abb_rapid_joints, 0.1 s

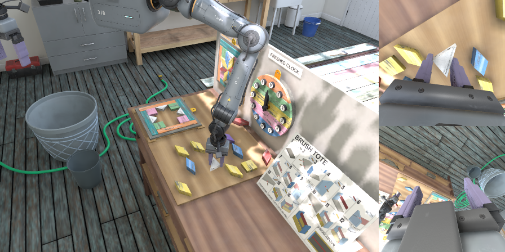R joints 129 11 -119 83 -75 41 158, 529 -77 635, 0 0 -100, 0 -100 0, 94. L joints 23 77 -90 93 -24 -14 -73, 191 508 98, 0 0 -100, 19 -98 0, 39. Torso joints 755. Base. Camera 1057 757 1034, -71 -31 -63, -41 91 1
T_ROB_R: MoveAbsJ [129.2,10.9,-119.3,83.1,-74.7,40.5,157.7], vmax, fine, tool0;
T_ROB_R: g_MoveTo 94.0;
T_ROB_L: MoveAbsJ [23.0,77.3,-89.8,92.5,-23.9,-14.3,-73.1], vmax, fine, tool0;
T_ROB_L: g_MoveTo 38.9;
Set_torso [755.0];
Set_base [0.0,0.0,0.0];

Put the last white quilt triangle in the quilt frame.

T_ROB_L: MoveAbsJ [17.9,77.7,-89.1,101.4,-20.4,-22.7,-51.3], vmax, fine, tool0;
T_ROB_L: g_MoveTo 27.9;
Set_base [-0.1,-0.1,0.0];
